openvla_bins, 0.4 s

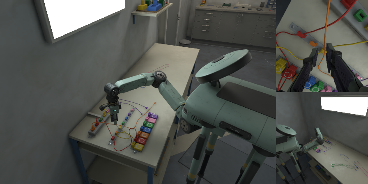R -152 188 1221, 0 82 58, -28 -55 78, 21. Base. Camera 1810, -1 -82 -57

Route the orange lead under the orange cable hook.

129 143 148 128 135 133 44 128 128 128
